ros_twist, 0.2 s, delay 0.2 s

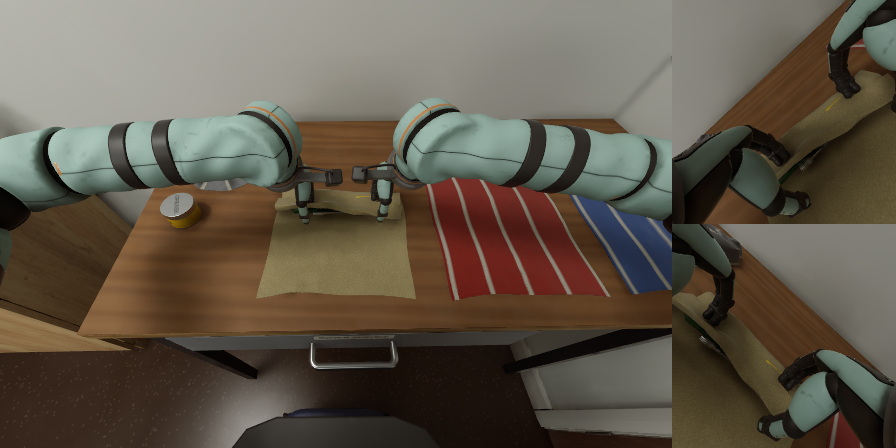R 523 -80 154, -17 11 -98, 98 0 -17, 44, tips 13 11 105, 18 68 105, 4 68 105. L 520 52 153, -17 -10 -98, -99 0 17, 44, tips 13 -11 104, 18 -67 105, 3 -68 105. Base. Head 0 39. Camera 211 0 525, 59 0 -81, 0 -100 0

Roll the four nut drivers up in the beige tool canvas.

right_twist: {linear: {x: -0.010, y: -0.001, z: 0.002}, angular: {x: 0.00, y: 0.00, z: 0.00}}
right_gripper: {position: 0.044}
right_thumb: {thumb_x: 0.000, thumb_y: 0.000, thumb_z: 0.000}
right_index: {index_x: 0.000, index_y: 0.000, index_z: 0.000}
right_middle: {middle_x: 0.000, middle_y: 0.000, middle_z: 0.000}
left_twist: {linear: {x: -0.021, y: 0.000, z: 0.002}, angular: {x: 0.00, y: 0.00, z: 0.00}}
left_gripper: {position: 0.044}
left_thumb: {thumb_x: 0.000, thumb_y: 0.000, thumb_z: 0.000}
left_index: {index_x: 0.000, index_y: 0.000, index_z: 0.000}
left_middle: {middle_x: 0.000, middle_y: 0.000, middle_z: 0.000}
cmd_vel: {linear: {x: 0.000, y: 0.000}, angular: {z: 0.00}}
head: {pan: 0.00, tilt: 0.00}
